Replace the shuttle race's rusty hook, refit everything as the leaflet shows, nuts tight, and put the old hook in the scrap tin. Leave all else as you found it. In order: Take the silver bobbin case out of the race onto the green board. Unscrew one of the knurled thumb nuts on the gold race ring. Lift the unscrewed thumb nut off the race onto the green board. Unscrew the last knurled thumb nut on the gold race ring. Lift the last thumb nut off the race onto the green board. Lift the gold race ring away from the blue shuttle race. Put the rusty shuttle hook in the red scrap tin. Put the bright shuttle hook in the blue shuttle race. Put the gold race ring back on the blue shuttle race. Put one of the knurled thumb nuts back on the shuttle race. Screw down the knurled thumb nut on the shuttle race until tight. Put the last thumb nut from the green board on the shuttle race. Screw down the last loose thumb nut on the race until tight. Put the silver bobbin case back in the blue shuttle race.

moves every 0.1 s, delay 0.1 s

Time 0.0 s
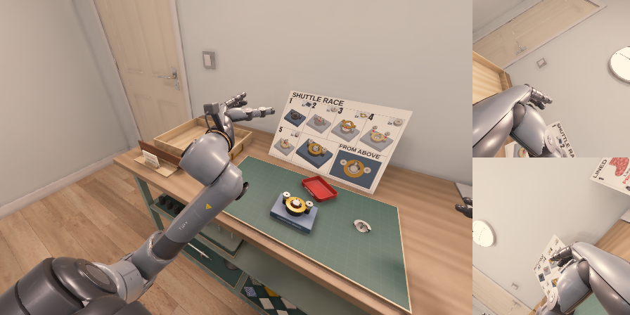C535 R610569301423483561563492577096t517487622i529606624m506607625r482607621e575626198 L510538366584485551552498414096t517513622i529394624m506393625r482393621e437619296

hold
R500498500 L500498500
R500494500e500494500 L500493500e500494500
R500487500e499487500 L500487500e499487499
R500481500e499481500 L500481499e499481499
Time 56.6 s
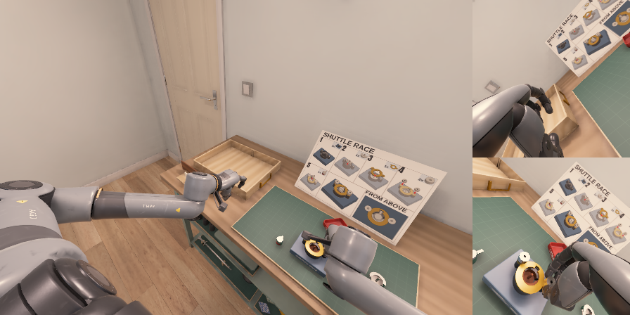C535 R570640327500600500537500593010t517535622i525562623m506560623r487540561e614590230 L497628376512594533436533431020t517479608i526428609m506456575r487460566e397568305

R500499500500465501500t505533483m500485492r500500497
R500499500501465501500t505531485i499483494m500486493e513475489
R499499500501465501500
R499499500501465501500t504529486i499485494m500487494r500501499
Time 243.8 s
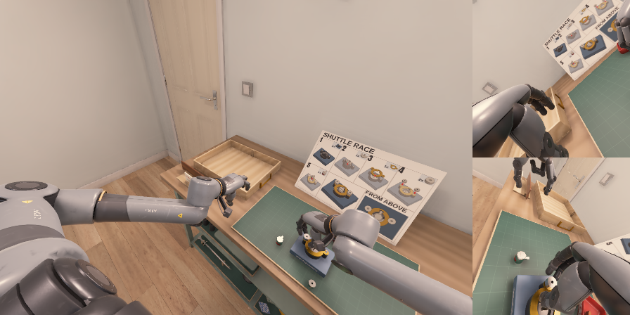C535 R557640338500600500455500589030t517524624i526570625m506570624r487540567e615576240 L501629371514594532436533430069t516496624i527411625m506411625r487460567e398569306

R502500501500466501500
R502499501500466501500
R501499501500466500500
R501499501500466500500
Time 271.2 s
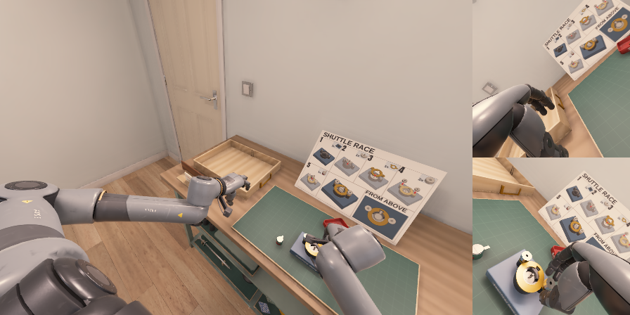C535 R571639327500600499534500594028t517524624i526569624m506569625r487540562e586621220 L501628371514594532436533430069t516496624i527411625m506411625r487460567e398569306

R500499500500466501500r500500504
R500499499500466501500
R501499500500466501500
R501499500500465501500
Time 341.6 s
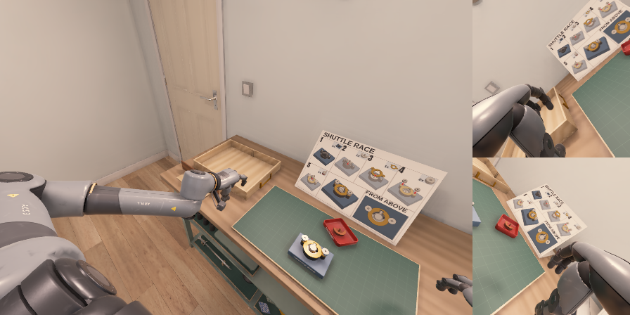C535 R623627288522594525527469591062t516507624i527586625m506586625r487540566e617541179 L495627375514594532436533431040t517492617i527415619m506456575r487460567e396563305

L496508502502499503500
hold
hold
hold
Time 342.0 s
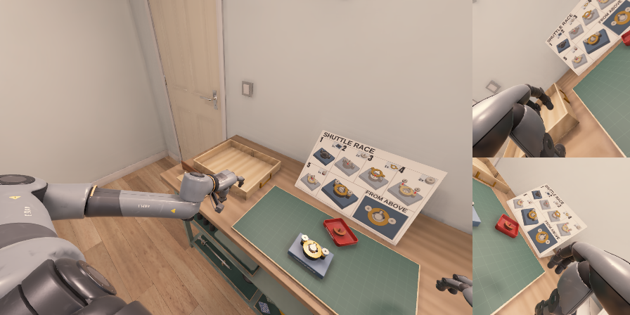C535 R623627288522594525527469591062t516507624i527586625m506586625r487540566e616541179 L494628375512594533436533431040t517492617i527415619m506456575r487460567e396564304

hold
hold
hold
hold
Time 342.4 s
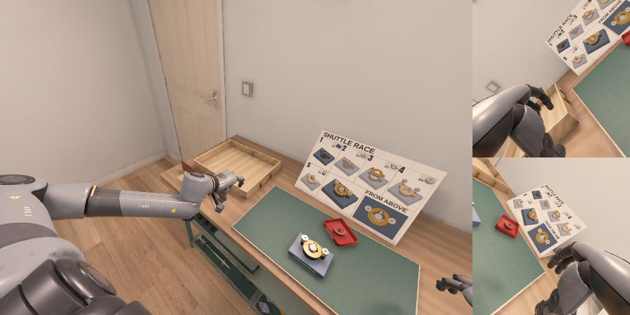C535 R623627288522594525527469591062t516507624i527586625m506586625r487540566e616541179 L494628375512594533436533431040t517492617i527415619m506456575r487460567e396564304

hold
hold
hold
hold
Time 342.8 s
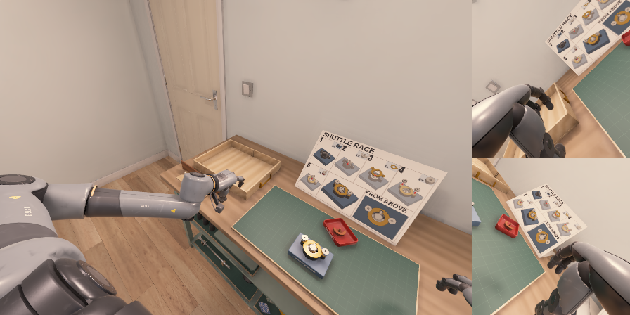C535 R623627288522594525527469591062t516507624i527586625m506586625r487540566e616541179 L494628375512594533436533431040t517492617i527415619m506456575r487460567e396564305

done
